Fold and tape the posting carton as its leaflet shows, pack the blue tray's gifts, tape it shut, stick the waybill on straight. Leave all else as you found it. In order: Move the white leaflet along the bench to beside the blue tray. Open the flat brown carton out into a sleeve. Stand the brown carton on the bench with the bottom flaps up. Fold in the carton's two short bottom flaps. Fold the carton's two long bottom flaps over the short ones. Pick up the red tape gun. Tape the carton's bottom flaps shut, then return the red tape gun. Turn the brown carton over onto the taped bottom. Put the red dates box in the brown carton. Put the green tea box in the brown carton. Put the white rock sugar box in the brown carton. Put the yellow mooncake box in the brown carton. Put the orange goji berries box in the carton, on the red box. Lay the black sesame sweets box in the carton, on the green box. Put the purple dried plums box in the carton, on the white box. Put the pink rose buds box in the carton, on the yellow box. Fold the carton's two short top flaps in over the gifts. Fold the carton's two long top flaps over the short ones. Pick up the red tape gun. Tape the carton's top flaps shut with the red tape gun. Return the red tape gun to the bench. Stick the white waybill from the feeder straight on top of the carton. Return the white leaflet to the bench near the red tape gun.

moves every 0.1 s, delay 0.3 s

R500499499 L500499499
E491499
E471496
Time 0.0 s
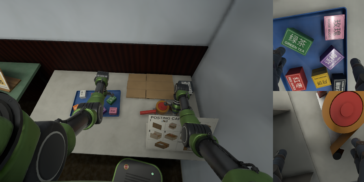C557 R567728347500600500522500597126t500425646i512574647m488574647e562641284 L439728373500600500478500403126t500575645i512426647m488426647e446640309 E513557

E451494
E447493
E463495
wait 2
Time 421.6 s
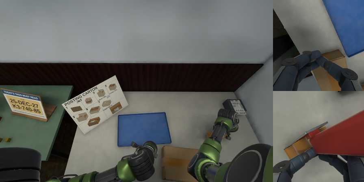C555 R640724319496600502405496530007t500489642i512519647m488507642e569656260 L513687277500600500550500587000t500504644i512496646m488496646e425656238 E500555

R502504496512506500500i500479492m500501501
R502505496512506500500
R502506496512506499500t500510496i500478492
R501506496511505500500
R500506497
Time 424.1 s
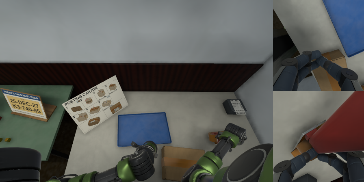C555 R644725310500596527411488544004t500491642i512519647m488504640e561658249 L514687277500600500550500587000t500504644i512496646m488496646e426656238 E500555

R500505492497501501500t500506497m500511506
R500505492497501501500
R500505492496501501500
R500505492m500512508
R500505493496501501500m500513508
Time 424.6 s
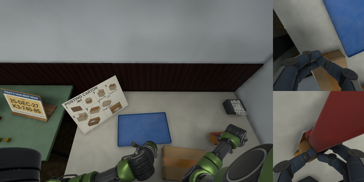C555 R644726307500597525411489545005t500489643i512518647m488504639e561658249 L514687277500600500550500587000t500504644i512496646m488496646e426656239 E500555

R500505493t500508496
R500505493496501501500m500514509
R500506492
R500506492496500501500
R500506492496500501500
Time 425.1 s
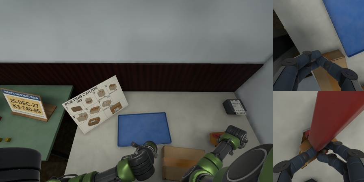C555 R644727304501597522412490546006t500488643i512518647m488504639e561658248 L514687277500600500550500587000t500504644i512496646m488496646e426656238 E500555

R500506493496501501500
R500506493496501501500
R500506493
R501505493496500501500t500511494m500516509
R500505493
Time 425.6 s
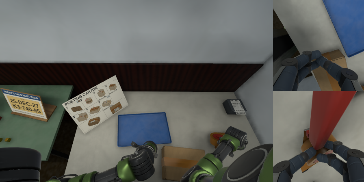C555 R645729301501598520412492547007t500487644i512519648m488503638e561658248 L513687277500600500550500587000t500504644i512496646m488496646e425656239 E500555

R501505494496501501500
R500506494
R500505494497501502500i500481492
R500504495t500502501i500493498m500496499
Ri500499501
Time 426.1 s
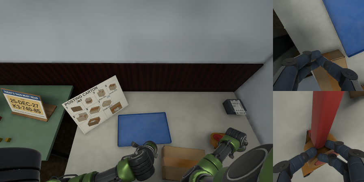C555 R645730299501599516413493549002t500493640i512513645m488512644e561658248 L513687277500600500550500587000t500504644i512496646m488496646e425656239 E500555

R499500498499500500500t500492507i500504505m500495500
Rt500494505i500503504m500499502
Rt500498503i500500502m500499502
Rt500500501i500499500m500499500
R499500497499501500500t500489500i500511500m500510500
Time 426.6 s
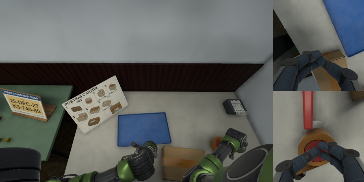C555 R645732297500599514413493549003t500490645i512509647m488511646e561658249 L513687277500600500550500587000t500504644i512496646m488496646e425656238 E500555

R498500492498502500500t500480500i500519500m500519500
R497500489497503500500t500477500i500521500m500521500
R497500487497504500500t500482500i500519500m500518500
R496500487496504500500
R496501487496504500500
R496501487496504500500
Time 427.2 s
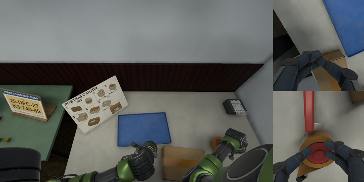C555 R645732295500599512414494551034t500474645i512524647m488525647e561658248 L513687277500600500550500587000t500504644i512496646m488496646e425656238 E500555

R497501487496504500500i500501500
R497501487496504501500
R497501487496504501500
R496501487497504500500
R496501487497504500500
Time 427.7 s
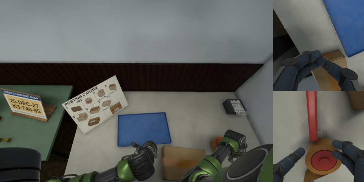C555 R643732289500600505418497557055t500463645i512535647m488535646e560658247 L513687277500600500550500587000t500504644i512496646m488496646e425656238 E500555

R497500489497503500500
R499499494498502500500
hold
hold
hold
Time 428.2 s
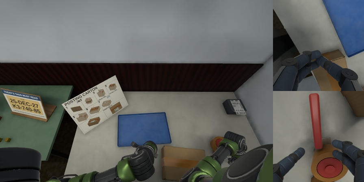C555 R642733284500600501421499562055t500463645i512535647m488535646e559658247 L513687277500600500550500587000t500504644i512496646m488496646e425656238 E500555

hold
hold
hold
R499499500
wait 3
R498512498t500505500i500495500m500495500
R497525496
R496531495t500505500i500495500m500495500
R497529496t500505500i500495500m500495500
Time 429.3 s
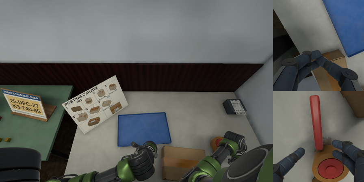C555 R642733284500600500422500562055t500464645i512535647m488535646e559658247 L513687277500600500550500587000t500504644i512496646m488496646e425656238 E500555

R498525498t500505500i500495500m500495500
R499522499t500505500i500495500m500495500
R499514500t500505500i500495500m500495500
Rt500505500i500495500m500495500
R499501499t500505500i500495500m500495500
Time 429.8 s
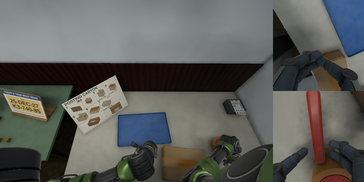C555 R641746283500600500422500562039t500472645i512528647m488528646e562658249 L513687277500600500550500587000t500504644i512496646m488496646e425656238 E500555

Rt500505500i500495500m500495500
Rt500505500i500495500m500495500
Rt500505500i500495500m500495500
Rt500505500i500495500m500495500
Rt500501500i500499500m500499500
